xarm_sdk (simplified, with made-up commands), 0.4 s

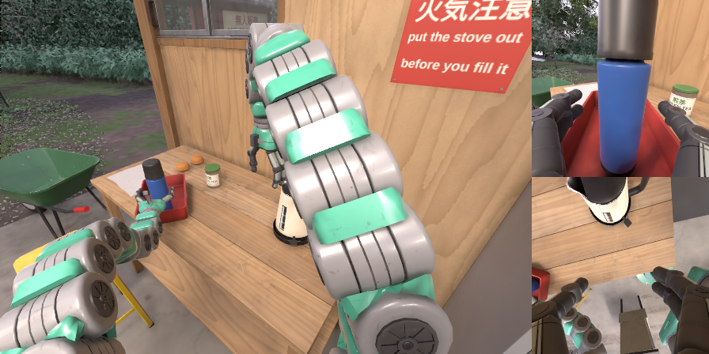R 560 -299 363, 0 0 -100, -97 -26 0, 88, tips 0 -53 145, 12 52 146, -12 52 147. L 973 13 143, 98 -20 0, -20 -98 0, 104, tips 0 61 145, 12 -59 147, -12 -60 147. Camera 31 -40 715, 77 -38 -52, -44 -90 0
right.set_servo_cartesian([560.2, -299.0, 363.4, 179.9, 0.0, -75.2])
right.set_gripper_position(592)
right.move_thumb(0.0, -53.1, 145.1)
right.move_index(11.5, 51.9, 146.4)
right.move_middle(-11.5, 51.7, 146.5)
left.set_servo_cartesian([973.4, 12.6, 142.7, -140.6, -89.8, -51.1])
left.set_gripper_position(700)
left.move_thumb(0.0, 61.2, 145.3)
left.move_index(11.5, -59.4, 146.6)
left.move_middle(-11.5, -60.0, 146.9)

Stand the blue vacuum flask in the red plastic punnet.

right.set_servo_cartesian([560.1, -299.0, 363.4, 180.0, -0.1, -75.2])
right.set_gripper_position(596)
right.move_thumb(0.0, -53.8, 145.1)
right.move_index(11.5, 52.2, 146.4)
right.move_middle(-11.5, 52.4, 146.3)
left.set_servo_cartesian([895.6, 28.1, 181.9, -111.4, -89.8, -80.6])
left.move_thumb(0.0, 60.9, 145.4)
left.move_index(11.5, -59.8, 146.6)
left.move_middle(-11.5, -60.2, 146.9)
